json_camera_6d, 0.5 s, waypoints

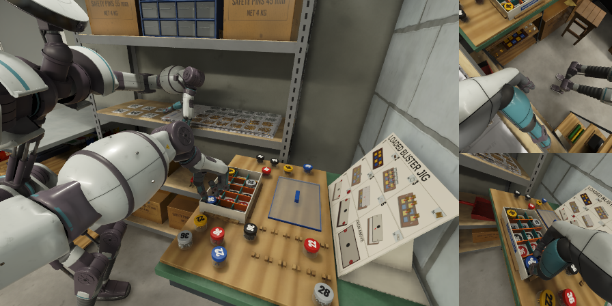R -60 133 720, -5 88 47, 90 -16 41, 8, tips 21 38 153, 24 79 155, 9 54 93. L -293 -154 1125, -76 52 40, -50 -85 16, 119, tips 21 14 152, 30 -130 154, 6 -130 154. Base. Camera 1352, 4 -90 -44
{"right": {"position": [-0.060, 0.133, 0.720], "rotation": [-0.435, -0.448, 0.781, 0.899, -0.164, 0.406], "gripper": 0.008, "thumb": [0.021, 0.038, 0.153], "index": [0.024, 0.079, 0.155], "middle": [0.009, 0.054, 0.093]}, "left": {"position": [-0.293, -0.154, 1.125], "rotation": [-0.423, 0.072, -0.903, -0.495, -0.853, 0.164], "gripper": 0.119, "thumb": [0.021, 0.014, 0.152], "index": [0.030, -0.130, 0.154], "middle": [0.006, -0.130, 0.154]}, "base": [0.000, 0.000, 0.000]}

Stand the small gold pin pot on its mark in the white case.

{"right": {"position": [-0.063, 0.132, 0.650], "rotation": [-0.435, -0.448, 0.781, 0.899, -0.164, 0.406], "gripper": 0.009, "thumb": [0.021, 0.038, 0.153], "index": [0.023, 0.079, 0.155], "middle": [0.009, 0.055, 0.092]}, "left": {"position": [-0.294, -0.155, 1.125], "rotation": [-0.423, 0.072, -0.903, -0.495, -0.853, 0.164], "gripper": 0.119, "thumb": [0.021, 0.014, 0.152], "index": [0.030, -0.130, 0.154], "middle": [0.006, -0.130, 0.154]}, "base": [0.000, 0.000, 0.000]}
